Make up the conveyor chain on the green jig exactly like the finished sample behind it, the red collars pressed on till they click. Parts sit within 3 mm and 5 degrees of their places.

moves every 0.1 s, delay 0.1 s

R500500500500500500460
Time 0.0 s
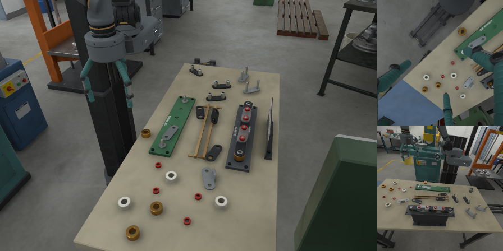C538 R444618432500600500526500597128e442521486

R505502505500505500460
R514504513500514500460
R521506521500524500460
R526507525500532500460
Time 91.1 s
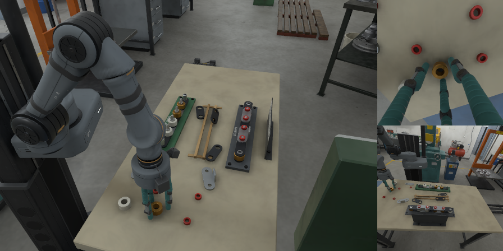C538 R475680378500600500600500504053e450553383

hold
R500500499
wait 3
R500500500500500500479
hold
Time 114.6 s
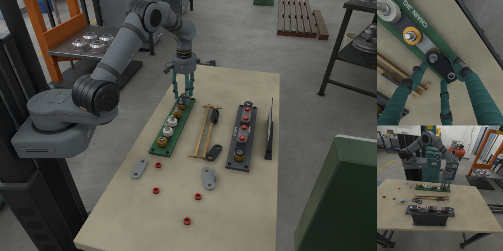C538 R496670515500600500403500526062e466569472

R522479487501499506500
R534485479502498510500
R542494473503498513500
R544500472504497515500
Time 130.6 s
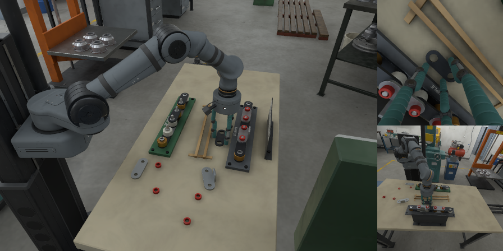C538 R534682461500600500403500524053e488578440

hold
hold
hold
R500498500
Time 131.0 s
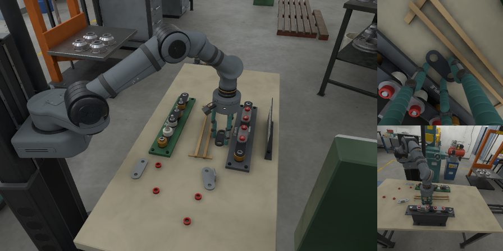C538 R534682461500600500403500524052e488578440

R497487500
R492475499
R480467497
R467466495500500500500
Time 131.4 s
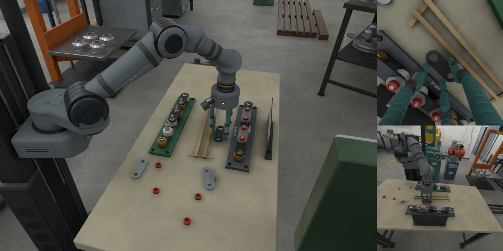C538 R531675460500600500403500524052e485574439

R455471494
R446477493500501501500
R441485493
R439492492
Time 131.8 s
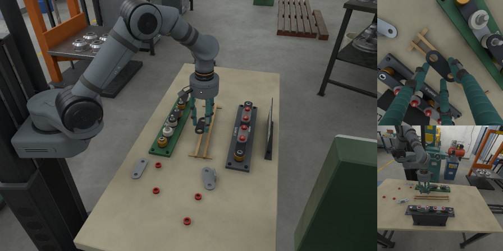C538 R508663457502600500403502525052e465556431

R439497492500501502500
R442499493
R453501494
R466502496e481495493
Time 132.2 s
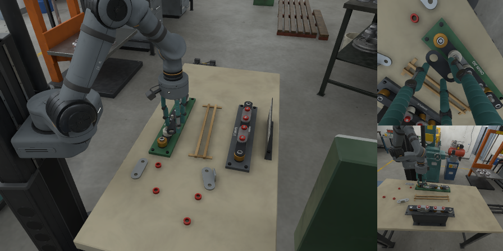C538 R484662454502600501403501526052e450548426

R482502498
hold
hold
hold
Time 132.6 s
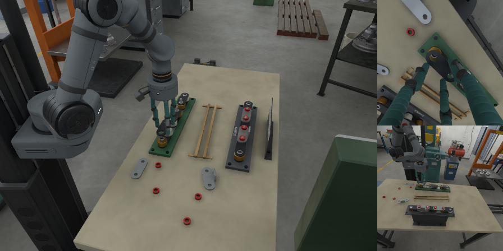C538 R479662454500600501403500526052e447548425

hold
hold
R500504500499500500500
R500509500
R500511501
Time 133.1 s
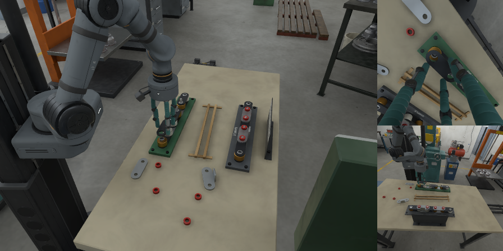C538 R479663454500600500403500526052e448548426

R499511500500500499500
R500510500
R500508500
R500507500
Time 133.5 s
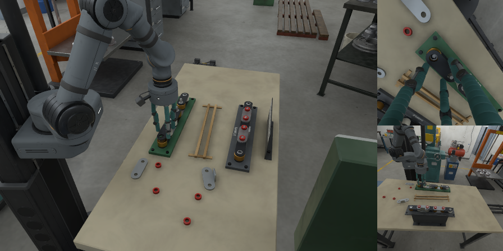C538 R479669454501600499403501526052e450550428

R500505500
R500503500
hold
hold
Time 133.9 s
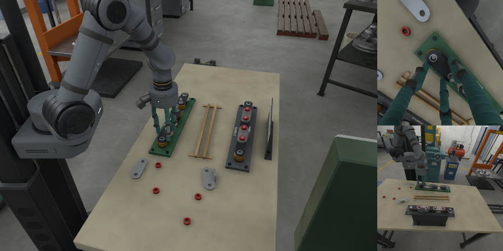C538 R479671454501600500403501526052e451551429

R500500500500500500516
hold
hold
hold
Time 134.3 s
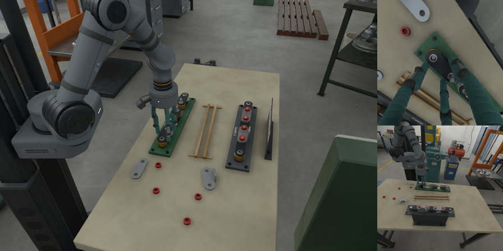C538 R479671454501600500403501526063e451551429

hold
hold
R499498499
R497490495
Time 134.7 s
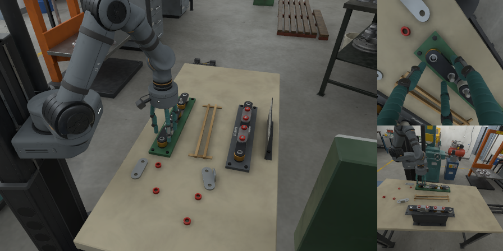C538 R479670454501600500403501526068e450551429

R494483489
R486483478
R479488466
R475495460
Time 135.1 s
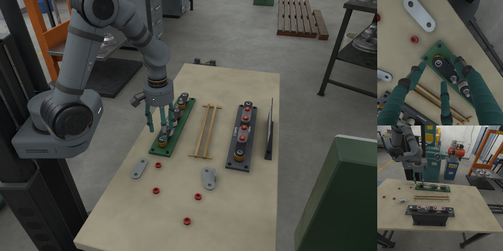C538 R475664447501600500403501526068e445547423

R475502459
R475513459e483500480
R476521460e487507484
R479522467500500501500e493510489
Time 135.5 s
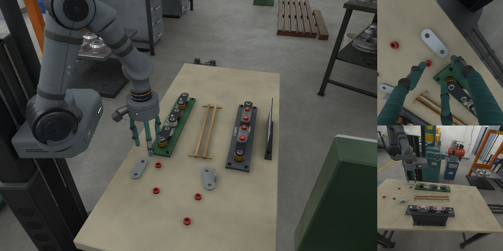C538 R464667429501600500403501526068e436544411

R486517477e494510492
R494509489
R498503497
hold
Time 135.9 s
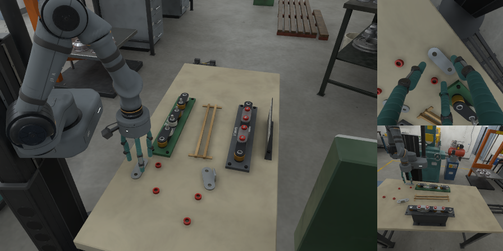C538 R458673420501600500403501525068e433547408

hold
R500509500
R500517500
R500520500
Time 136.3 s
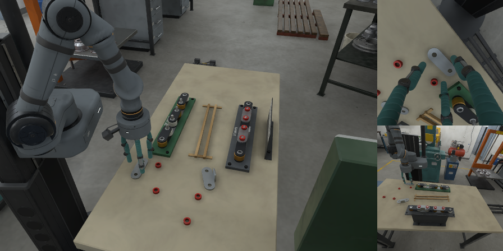C538 R458677420500600500403500525068e436550409

R500517500
R500509500
R500502500
R500500500
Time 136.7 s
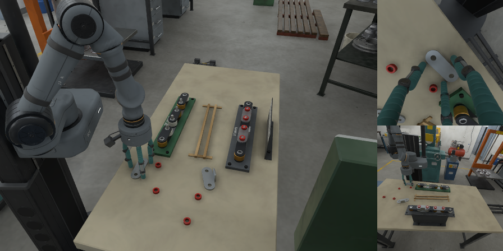C538 R458682420500600500403500525068e439553411

hold
R500500500500500500476
hold
hold
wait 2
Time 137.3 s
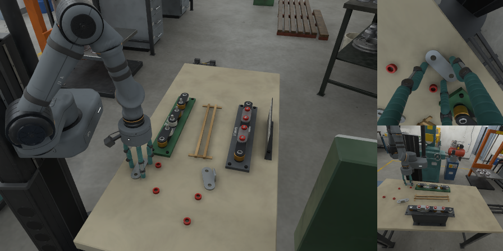C538 R458682420500600500403500525053e439553411

hold
hold
hold
R500498500
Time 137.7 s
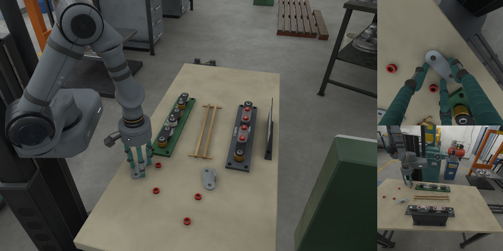C538 R458682420500600500403500525052e439553411

R501487503
R503474509
R509465522
R515464537
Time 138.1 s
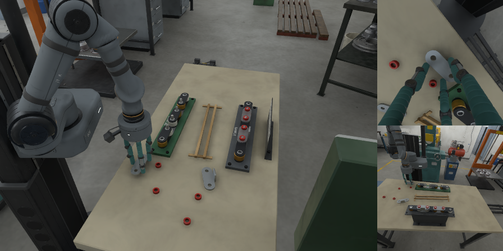C538 R459676422501600500403501525052e436549410

R520470548
R523478554
R524487558e519509529
R524494559e521514533
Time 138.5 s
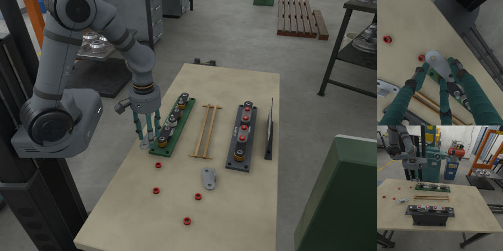C538 R467663441500600499403500526052e436546416

R524498558
R524499558
R524500558
R524500558
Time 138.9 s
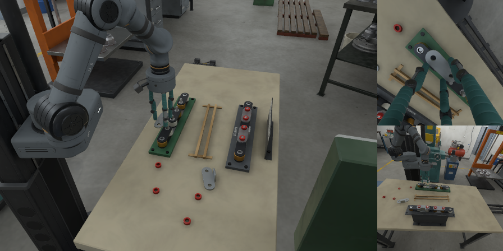C538 R478661467500600499403500526052e447552432

R524500558
R522501555
R518502544
R513502530501500499500
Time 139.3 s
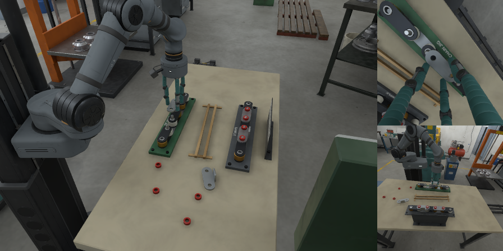C538 R489662495500600499403500526052e459562454

R507501515
hold
hold
hold
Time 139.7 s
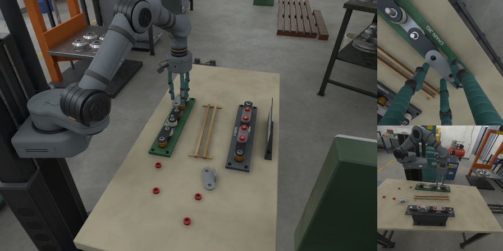C538 R491662501500600500403500526052e460564457

R500503499
R501507498
R501508498
R500508499
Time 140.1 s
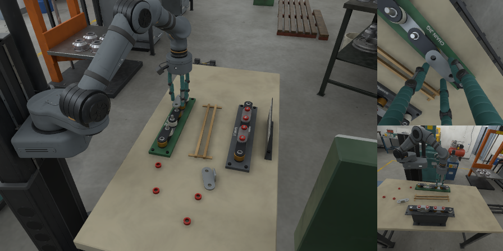C538 R492664500500600500403500526052e461565457

R499508500
R500508499
R500507499
R500505500
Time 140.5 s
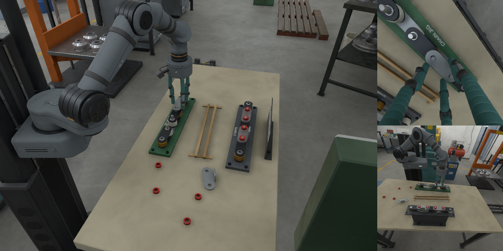C538 R492668500500600500403500526052e461566458

hold
R500500500
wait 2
R500500499500500500510
hold
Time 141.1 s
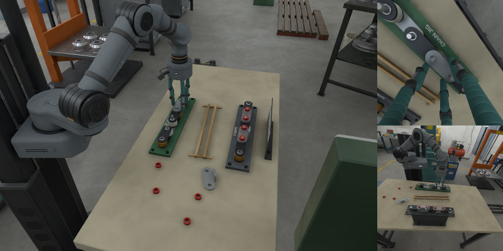C538 R492669500500600500403500526052e461566458

hold
hold
R500495499
R501485496
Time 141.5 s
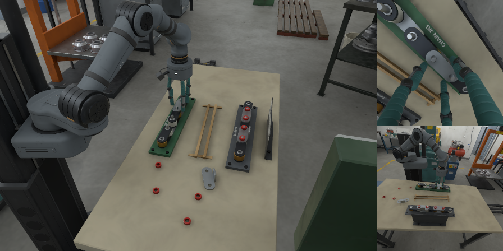C538 R492669500500600500403500526062e461566457

R505481486500499500500
R509485473500498500500
R514492459500497500500e502493472
R518497449500495501500e504495466
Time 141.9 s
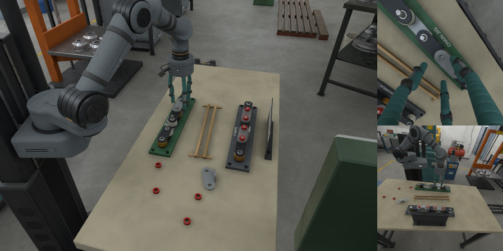C538 R494662494501600500403501524062e461562452

R519500444500494501500e505494465
R520501443500493500500e504494465
R520501442499493500500e504496466
R519501442499493500500e504498467
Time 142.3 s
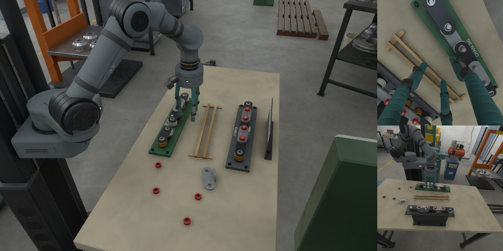C538 R502662470500600501401500515062e462559436

R519501443499492500500
R520502442500492500500
R520502443500493500500
R520502443499493500500
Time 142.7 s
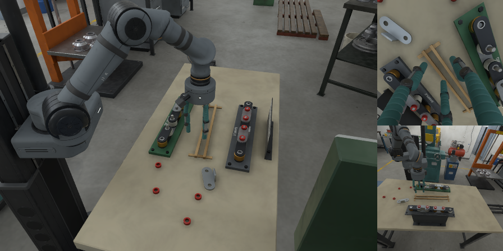C538 R512663441500600501400500502062e466559418

R520505444499493500500
R519512445499494500500
R516516453499496499500
R511516467500497499500
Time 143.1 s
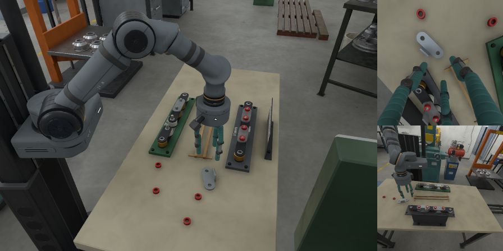C538 R519665419499600500400499493062e470561409

R507511483
hold
R501501499
hold
